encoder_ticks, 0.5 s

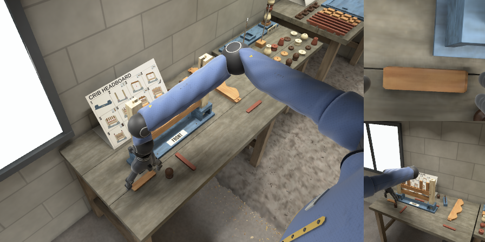R joints 83 22 -108 94 -68 -16 -104, 774 -37 749, 14 -1 -99, -10 -100 0, 137, tips 0 -81 177, 15 79 178, -15 79 178. Torso joints 729. Base. Camera 198 408 1889, 42 -53 -74, -78 -63 1
2990,2299,824,3115,1273,1862,869,137,0,-81,177,15,79,178,-15,79,178,729,0,0,2048

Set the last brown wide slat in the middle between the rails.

3003,2270,840,3106,1234,1891,1063,100,0,-65,177,15,56,178,-15,54,178,729,0,0,2048
